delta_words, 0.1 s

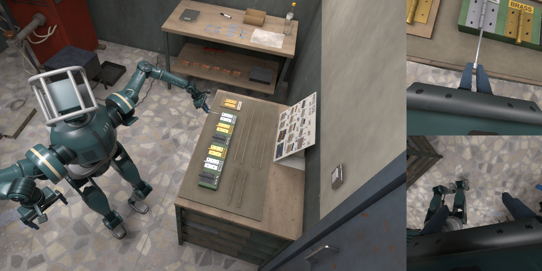R -527 967 348, 0 100 0, -60 0 -80, 110. L 92 1252 1173, 55 82 -16, -29 0 -96, 10. Base. Camera 1317, 4 79 61, 100 -5 0

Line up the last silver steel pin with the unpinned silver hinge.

R right 0 L right 0 tipaway 0 close 10 B500500500
